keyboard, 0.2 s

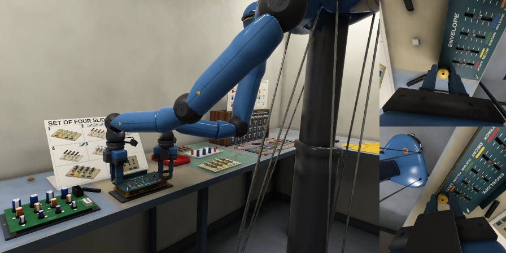R -91 353 946, 0 100 0, -100 0 8, 30. L -277 353 887, 0 100 0, 68 0 -74, 30. Base. Camera 408, 0 15 99, 100 -2 0

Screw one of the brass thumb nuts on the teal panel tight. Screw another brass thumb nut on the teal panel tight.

R> s1 q24 L> f1 s1 q24
